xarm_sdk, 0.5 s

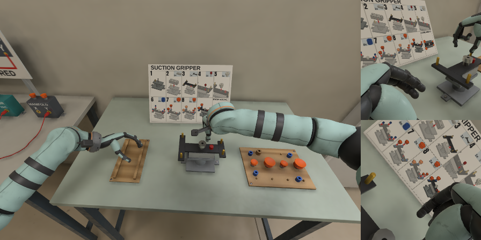R 538 -68 149, 3 -1 -100, 99 13 3, 25, tips 13 13 104, 13 66 105, 5 37 62. L 438 187 151, -26 -72 -65, -94 34 0, 55, tips 12 -6 105, 18 -73 106, 3 -73 106. Base. Camera 98 6 626, 73 4 -68, 6 -100 0
right.set_servo_cartesian([538.4, -68.3, 149.1, 178.2, 0.9, 97.2])
right.set_gripper_position(267)
right.move_thumb(12.8, 13.2, 104.4)
right.move_index(12.9, 65.8, 105.5)
right.move_middle(4.8, 36.5, 61.8)
left.set_servo_cartesian([438.4, 187.5, 151.2, -180.0, -49.8, -109.7])
left.set_gripper_position(580)
left.move_thumb(12.4, -5.7, 104.8)
left.move_index(17.7, -73.3, 105.8)
left.move_middle(3.0, -73.3, 105.6)
base.move(0.0, 0.0, 0.0)

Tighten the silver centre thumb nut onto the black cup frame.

right.set_servo_cartesian([528.5, -63.2, 146.9, 178.8, 1.0, 109.7])
right.set_gripper_position(272)
right.move_thumb(12.9, 12.7, 104.4)
right.move_index(13.1, 65.9, 105.5)
right.move_middle(5.3, 36.1, 61.5)
left.set_servo_cartesian([438.9, 187.6, 151.0, -180.0, -49.8, -109.6])
left.move_thumb(12.5, -5.4, 104.8)
left.move_index(17.7, -73.4, 105.8)
left.move_middle(3.0, -73.5, 105.6)
base.move(-0.1, 0.0, 0.0)
